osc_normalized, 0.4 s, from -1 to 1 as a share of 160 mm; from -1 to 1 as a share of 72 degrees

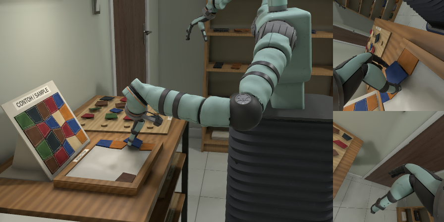R 361 -376 275, 0 0 -100, 91 -42 0, 81, tips 13 -10 103, 18 89 104, 3 90 105. L 467 342 45, 34 2 -94, -2 100 1, 34, tips 13 -9 105, 12 -72 106, 6 -38 54. Base. Camera 146 1393 486, 19 -93 -30, -98 -20 0

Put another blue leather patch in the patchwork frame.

[0.000, 0.000, 0.000, 0.000, 0.000, 0.000, -1.00, 0.000, 0.000, 0.000, 0.000, 0.000, 0.000, 0.000, 0.000, 0.000, 0.013, 0.010, -0.027, -0.004, 0.028, -0.001, 0.55, 0.000, 0.000, 0.000, 0.000, 0.000, 0.000, 0.000, 0.000, 0.000, 0.000, 0.000, 0.000]
